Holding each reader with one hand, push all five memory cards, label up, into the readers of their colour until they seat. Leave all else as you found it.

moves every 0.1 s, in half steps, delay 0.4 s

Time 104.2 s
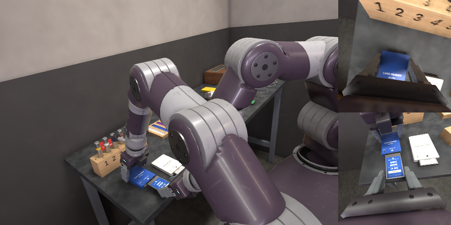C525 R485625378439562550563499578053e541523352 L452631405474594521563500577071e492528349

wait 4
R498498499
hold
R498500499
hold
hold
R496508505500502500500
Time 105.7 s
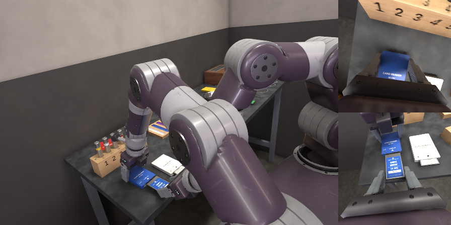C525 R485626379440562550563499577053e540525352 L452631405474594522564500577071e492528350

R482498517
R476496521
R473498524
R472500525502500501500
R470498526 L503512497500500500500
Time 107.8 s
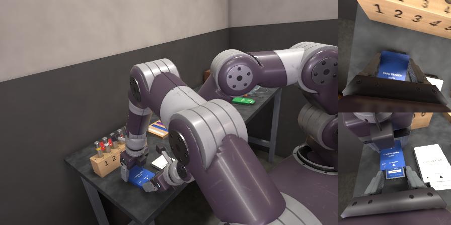C525 R472629389440562550564499577061e534529360 L451631405473594522564500577071e492528350

hold
R500498500500500500500
R502498501500500500475
hold
hold
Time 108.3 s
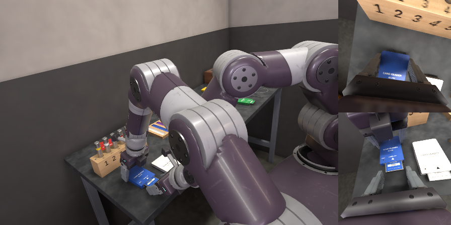C525 R475629386439561551564500577061e535530357 L451631405473594522564500577071e492528350

hold
R500500500
R494500504
R489498511
R486498514
R486500514
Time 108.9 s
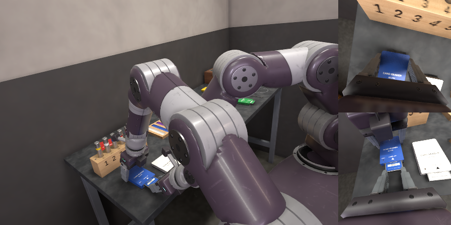C525 R475629386439561551564500577036e535530357 L452631405473594522564500577071e492528350

R481502516
R476504521500502500500
R476506522
R476508521
R480510518
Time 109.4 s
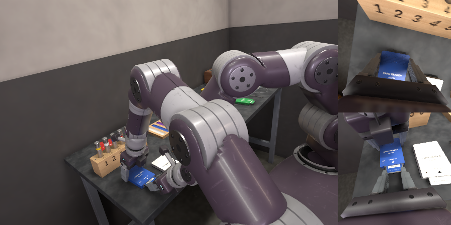C525 R473629388440561551564500577036e534530359 L451631405473594522564500577071e492528350

R483508515 L512512487
R497506503 L512510487
R513502488501500503523 L512506487496500494523
R529496477
R533488472 L508500492
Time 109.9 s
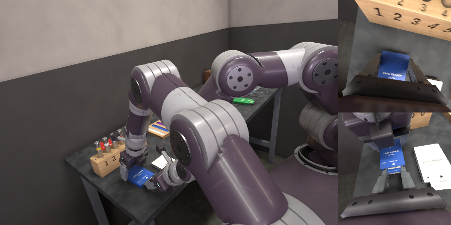C525 R471629390440562551564499577036e534530360 L451631406472593523564500577071e492529350

R524486478 L503494497
R516490487
R507494494 L502498501
L502498501
R503498499
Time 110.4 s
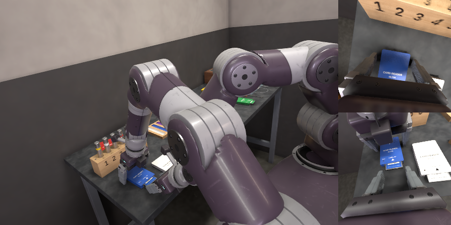C525 R476628386440561551564500577059e536528357 L452632405474594522564500577094e492528349

hold
R503496499 L503496499
R500488500499502502500 L501484498501500503500
R498476499494506504500 L500468500503500503500
R499458497482514512500 L502444501505500504500
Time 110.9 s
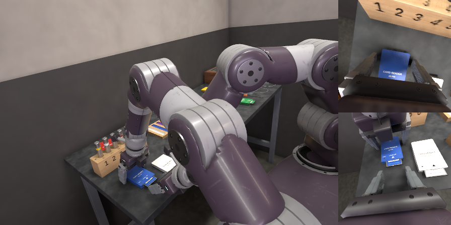C525 R478627384440562551564500577059e538527356 L452631405474594522564500577094e492527349

R500444496470524520500 L501424498504500506500
R500432496456538529500 L499412497506500507500
R497426497444548536500 L494410493506498507500
R495428496439552538500 L474422479505492509500
R493436495437556537500 L449440460505484509500
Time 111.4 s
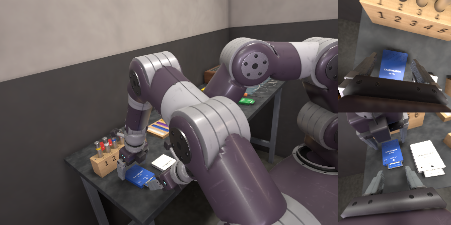C525 R477621384440562550568508573059e541522356 L452624405472593524564500577094e494523347

R488450493438556535500 L420458437505478509500
R484462491439556533500 L400470418505472509500
R482474491439558533500 L394476411504470510500
R482480491440560531500 L396478412505470513500
R484482491440560530500 L407480421504472512500
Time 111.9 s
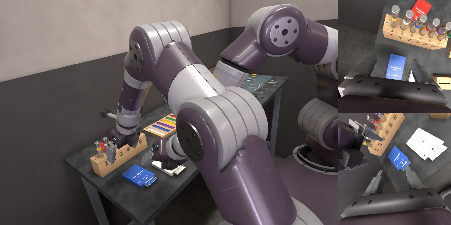C525 R476603383440567543579558519059e554510358 L446603400463589527559500581094e497510337

R484484491441560528500 L422482433504476512500
R483484493442560526500 L444486453503482510500
R484486491440560525500 L466490471501490507500
R484488491440562525500 L486494488
R486490492443562522500 L497496497499498502500
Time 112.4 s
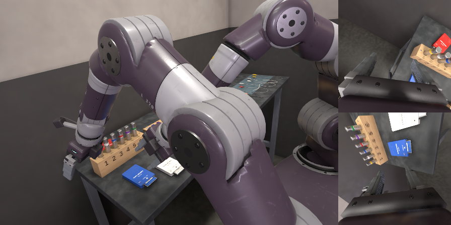C525 R471596381441572536546567441059e556507359 L418597377449584520536500593094e489508326

R488494493451554519500
R490500494460546514500
R493502495473530508500
R499502497487514505500
R501498498495506502500
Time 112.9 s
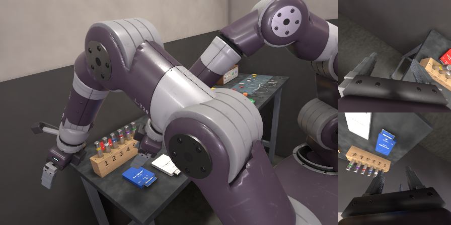C525 R466592378443577528484523404059e554506360 L409595370444581516527500596094e486508324

R503498499
hold
hold
hold
hold
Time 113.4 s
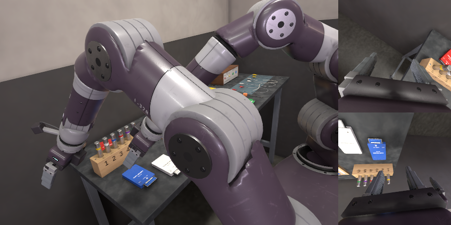C525 R463593377444579525459500409059e553507360 L409595370444581516527500596094e486509324

R504498500
hold
R504498500
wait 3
B501494499
B501484497
L507496505 B502473495
B503463493
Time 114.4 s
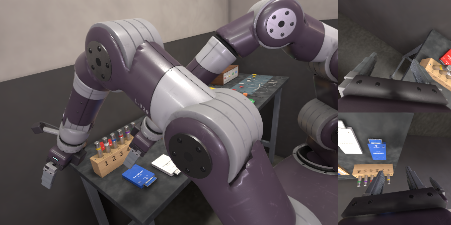C525 R464593377444579525459500409059e553507360 L409595370444581516527500596094e486509324

B504453491
B504446489
B505441489
B505437488
B505436488
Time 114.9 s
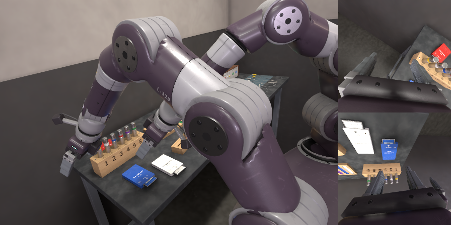C525 R474593390445579526457500410059e561507369 L419595384444581517529500596094e494508334

B505437488
B505439488
B504444489
B504451491
B504459492
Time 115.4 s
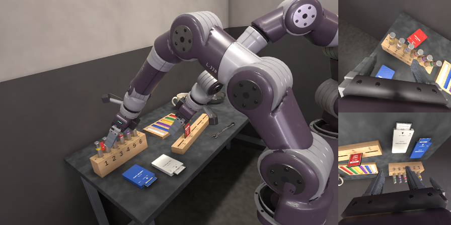C525 R499593421446579529453500412059e584507395 L444595417445581519533500594094e516509363

B503468494
B501479496
R498498495 B501491498
hold
hold
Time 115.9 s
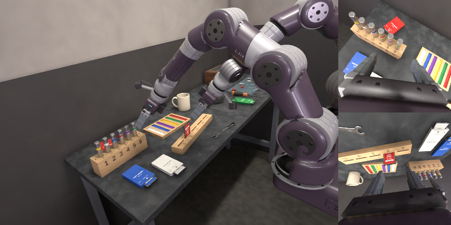C525 R521593445447579530450500413059e606507417 L466594443445581521537500593094e536508387

hold
hold
hold
hold
hold
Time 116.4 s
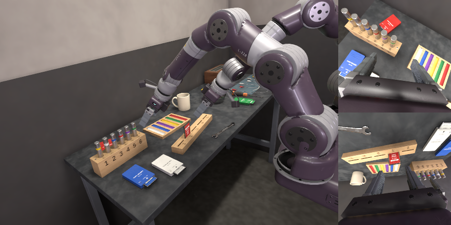C525 R523593447447579531450500414059e610507421 L468595446446581522537500593094e540509392

R494508504
R485518511
R477530514
R474540515
R480534511
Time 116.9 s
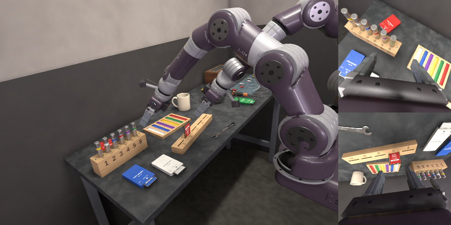C525 R523593448447579531450500414059e610507421 L468595446446581522537500593094e540509392

R491520507501500503500
R498508504
hold
R502500501
hold
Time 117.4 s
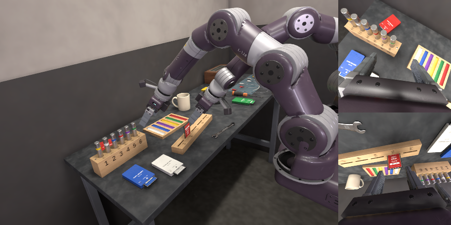C525 R517602451448579531449500414059e603514424 L468595446446581522537500593094e540509392

hold
hold
hold
R492512503
R481528509
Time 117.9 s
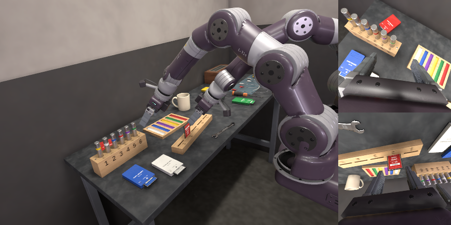C525 R517603452447579531449500414059e602515424 L468595446446581522537500593094e540509392

R478536512
R480532511
R485524509
R491516507
R496510505
R499504502502502501460
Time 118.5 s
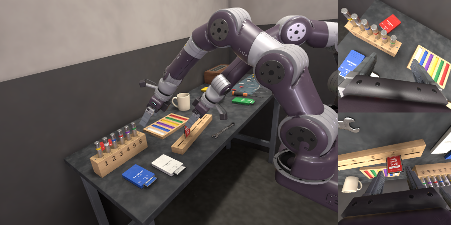C525 R513608453447579531449500414059e598520425 L468595446446581522537500593094e540509392

R502498501502502501460
R503496499500500500460
R503496499500500500490
R503498499500500500490
R503498499500500500490
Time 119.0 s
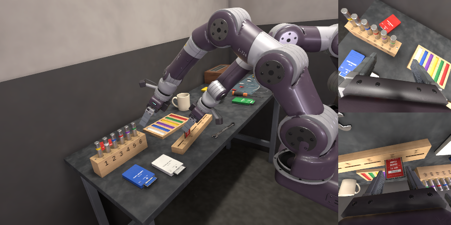C525 R510613455447579532449500414054e594525426 L468595446446581522537500593094e540508392

hold
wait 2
R504492500
R504484500
R503472499
R503460499
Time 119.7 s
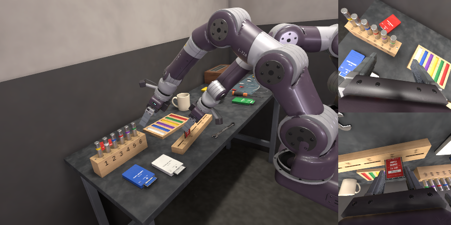C525 R510613455447579532449501414053e594525426 L468595446446581522537500593094e540508392

R508454497
R514452493500498500500
R527450483508488497500
R538448475518474492500
R538456470532454485500
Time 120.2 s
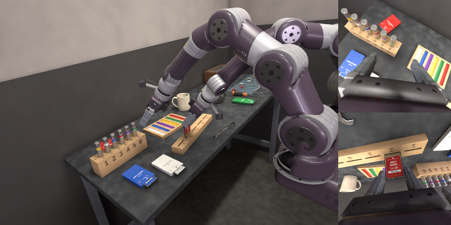C525 R510606455447579532449501414053e596521426 L468595446446581522537500593094e540508392

R533468468545436480500
R524482469555426477500
R516490467560422475500
R511492468561424473500 L504498500500498500500
R511492468563424474500 L506496500499496497500
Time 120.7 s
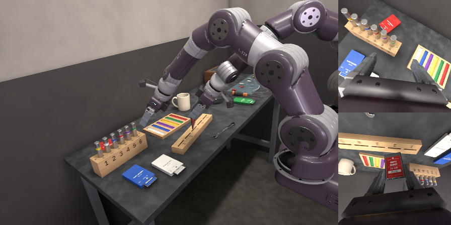C525 R518593449444577532475521406053e605510422 L468595446446581522537500593094e540508392

R513492469562424476500 L509494499498492495500
R513492469564426476500 L512494498497490492500
R510492470566426477500 L516492498497488490500
R510492470566428475500 L518490499497484490500
R513490469566430475500 L518490499496484490500
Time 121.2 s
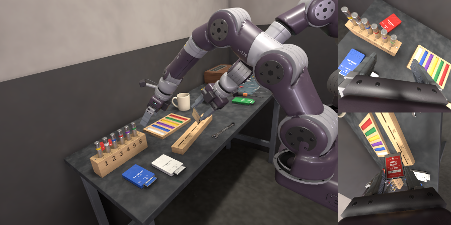C525 R521590440438572532548566443053e611506418 L469595446447582520535500594094e540509392

R512488470568430476500 L515488500496484488500
R510488471570430477500 L515490500498484488500
R508484475570432477500 L515494500498484488500
R510484476565440479500 L513498499498484488500
R509484478557448482500 L513504499498484488500
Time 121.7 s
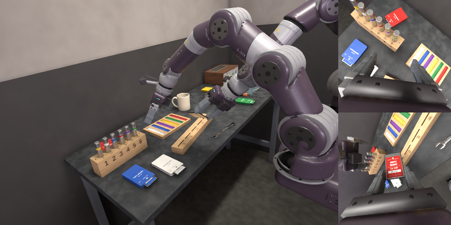C525 R524588432432567531573559534053e615504415 L473592446452587511522500598094e541508394

R507488483539464488500 L511506500499486491500
R506492492520482493500 L509506499499488491500
R504494495508492497500 L507506499499490493500
L505502498500494496500
L504500500
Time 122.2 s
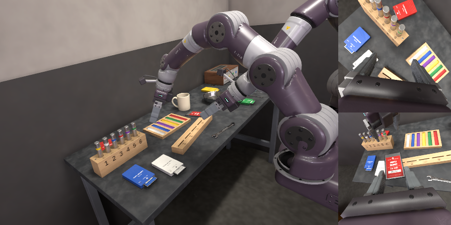C525 R526585425427562529542507591053e617500413 L476592446461592503506500600094e540510396

hold
hold
hold
B499503498
B497509494
B495516489
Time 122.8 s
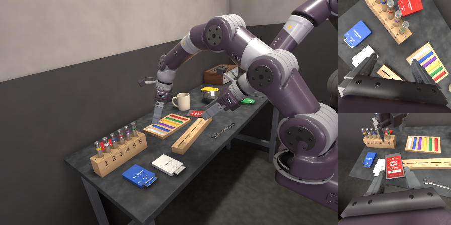C525 R526584425427562529537500593053e618499413 L477594446466594500500500600094e539512398

B493522484
B492528480
B490533477
B488539473
B487544469
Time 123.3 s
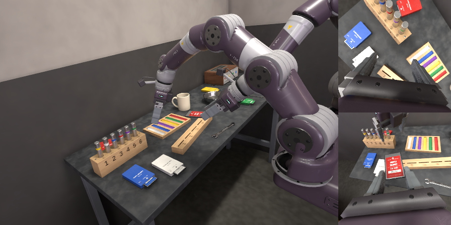C525 R525584423428562530539501592053e617499409 L476594446465594501503500600094e537512396

B486549465
B485553462
B484557460
B483561458
B482564455
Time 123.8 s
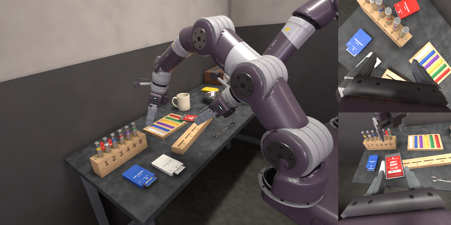C525 R518584414431562538548501587053e608499393 L472594442466594504513500599094e528512387

B481565453
B481567453
B481568453
B481568452
B482568452
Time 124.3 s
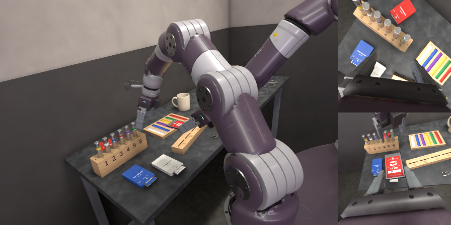C525 R506584403438562549562500578053e592499368 L464594438467594510529500596094e512512375

B482568453
B482566454
B482564455
B483561457
B483557459
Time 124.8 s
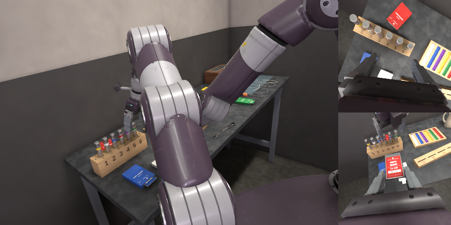C525 R489584393448562559576500566053e567499342 L455594434469594516546500589094e490512364

B484554462
B486550465
B487545468
B488540472
B490534476
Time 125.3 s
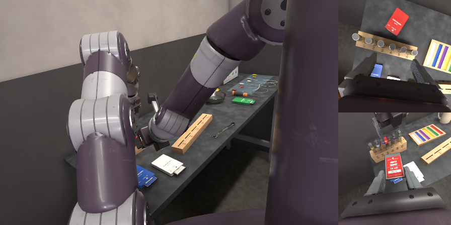C525 R473584386459562567585500552053e541499323 L446594433473594521561500580094e469512358

B492528480
B493523484
B495517488
B497510493
B498505497
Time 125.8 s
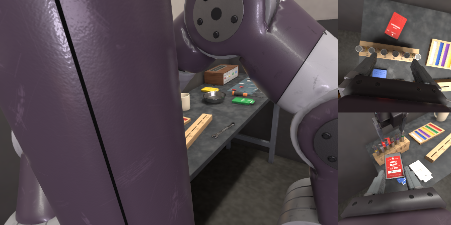C525 R462584383467562571591500542053e521499312 L440594433475594524569500572094e454512356

B500507496
B501516492
B502527486
B503539480
R490500498 B504548476
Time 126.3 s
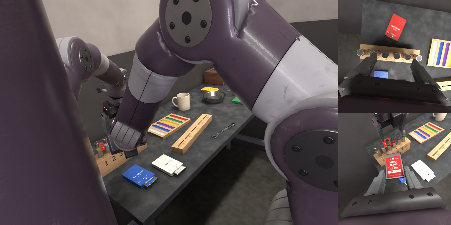C525 R458584383469562572592500539053e514499309 L439594433476594524571500570094e448512355

B504555472
B504560470
B505563468
B506563468
B505561469
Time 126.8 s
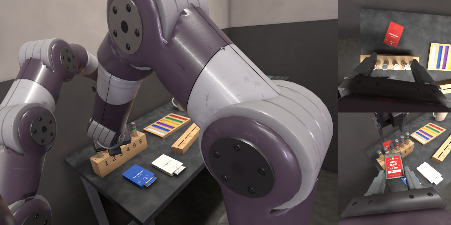C525 R446584388474562574595500533053e499499311 L430594440478594526576500565094e436512361

B504557471
B504551474
B503542478
B502532484
B502521490
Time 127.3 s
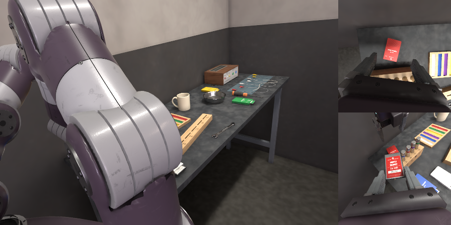C525 R425584400484562577598500521053e469499316 L416594453481594528583500555094e413512373

B501510495
hold
hold
hold
hold
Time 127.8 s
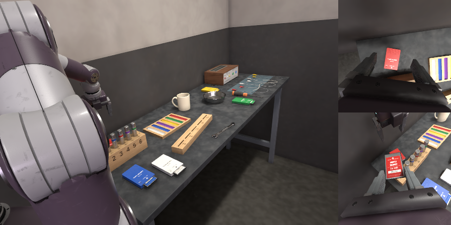C525 R415584407489562577599500514053e451499321 L409594461483594530587500550094e399512382

hold
hold
hold
L501510498
L500526500
